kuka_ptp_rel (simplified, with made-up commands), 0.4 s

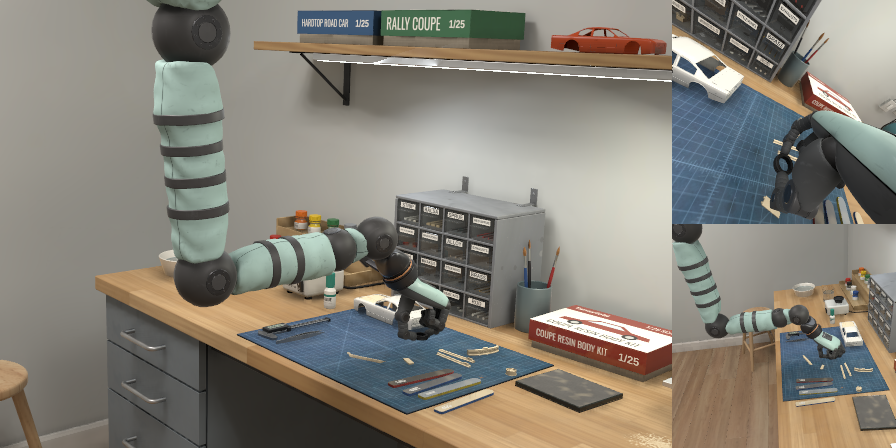R joints 6 -2 104 13 -65 -4, 457 -71 36, 1 1 -100, 96 -28 0, 12, tips 15 27 108, 22 63 109, 5 45 63, -12 43 55, -28 40 51. Torso joints 481. Base. Camera -735 -1189 581, 64 74 -20, 76 -65 3

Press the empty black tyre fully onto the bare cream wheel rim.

PTP_REL {A1 4.73, A2 7.84, A3 -8.70, A4 15.59, A5 1.67, A6 -4.54}
GRIP(0.0)
